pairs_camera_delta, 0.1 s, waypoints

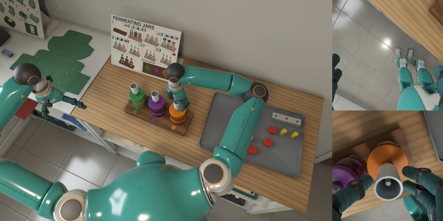R 51 -34 1022, 8 46 89, 72 59 -37, 41, tips 0 -30 145, 12 28 146, -12 28 146. L -403 -1 872, 7 45 89, 98 -20 3, 126, tips 0 75 145, 12 -74 147, -12 -74 147. Base. Camera 1088, -7 -45 -89

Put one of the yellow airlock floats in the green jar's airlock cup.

R: position x=-1 y=-5 z=-9 grip=+1 thumb thumb_x=+0 thumb_y=-1 thumb_z=+0 index index_x=+0 index_y=+1 index_z=+0 middle middle_x=+0 middle_y=+1 middle_z=+0 | L: position x=+0 y=+0 z=+0 rotation rx=+0.0 ry=+0.1 rz=+0.0 | base forward=+0 left=-1 turn_left=+0.0
